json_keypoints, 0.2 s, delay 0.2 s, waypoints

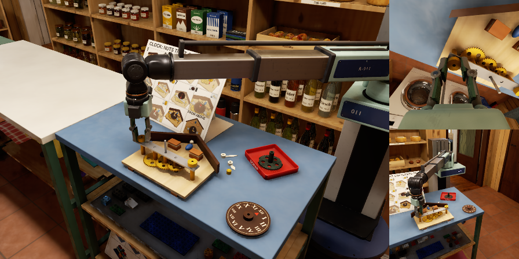R 758 -562 88, 0 0 -100, -49 87 0, 26. Base. Camera 1303 66 621, -67 -52 -53, -61 79 0
{"arm": {"points": [758.0, -562.0, 208.3, 769.1, -582.5, 88.4, 746.7, -542.0, 88.3]}, "base": [0.0, 0.0, 0.000]}

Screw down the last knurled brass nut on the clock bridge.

{"arm": {"points": [758.0, -562.0, 208.3, 772.2, -588.9, 88.4, 743.6, -535.6, 88.3]}, "base": [0.0, 0.1, 0.000]}
